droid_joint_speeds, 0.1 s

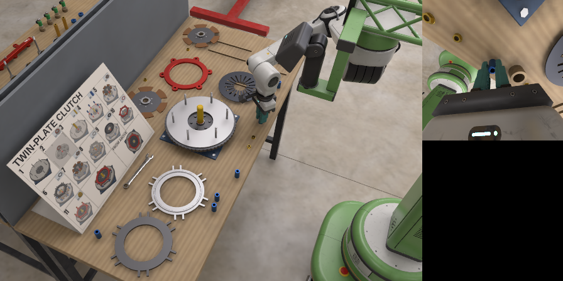R joints 74 75 -117 122 -118 77 6, 614 -51 30, 0 0 -100, 76 -64 0, 17. Torso joints 499. Base. Camera 350 1010 1250, 26 -56 -79, -91 -42 0

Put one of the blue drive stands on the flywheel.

[-0.05, 0.16, 0.22, 0.16, 0.23, 0.13, 0.08, 1.00, -0.001, 0.000, 0.000, 0.00]
